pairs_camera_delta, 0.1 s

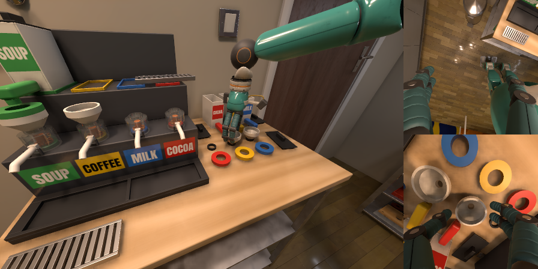R 111 -7 473, 0 85 52, -49 45 -74, 70, tips 0 -44 145, 12 43 147, -12 43 147. L -364 26 -187, 0 85 52, 79 -32 52, 126, tips 0 75 145, 12 -74 147, -12 -74 147. Base. Head -38 31. Camera 286, 0 -85 -52

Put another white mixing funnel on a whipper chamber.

R: position x=+0 y=+2 z=+1 rotation rx=+0.1 ry=+0.0 rz=+0.1 grip=+1 thumb thumb_x=+0 thumb_y=+0 thumb_z=+0 index index_x=+0 index_y=+1 index_z=+0 middle middle_x=+0 middle_y=+0 middle_z=+0 | L: position x=+0 y=+0 z=+0 | base forward=+0 left=+0 turn_left=+0.0
